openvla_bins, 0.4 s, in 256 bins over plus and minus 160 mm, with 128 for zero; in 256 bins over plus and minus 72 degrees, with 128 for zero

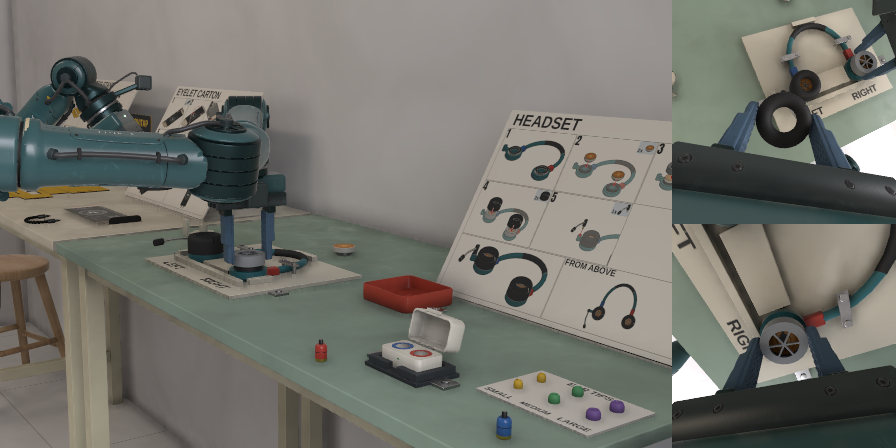R -135 44 1432, 0 98 18, 89 -8 45, 51. L -306 -81 1570, 60 78 16, 2 18 -98, 58. Camera 349, 1 -98 -18

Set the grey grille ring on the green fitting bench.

127 120 126 128 122 127 106 128 128 128 128 128 128 114
